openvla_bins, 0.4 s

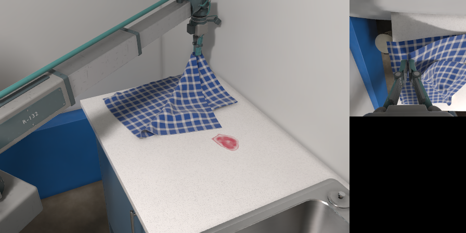R 96 -277 1566, -1 82 58, 52 50 -70, 2. Base. Camera 1726, 1 -82 -58

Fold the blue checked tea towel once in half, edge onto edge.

141 107 76 128 128 128 0 128 128 128
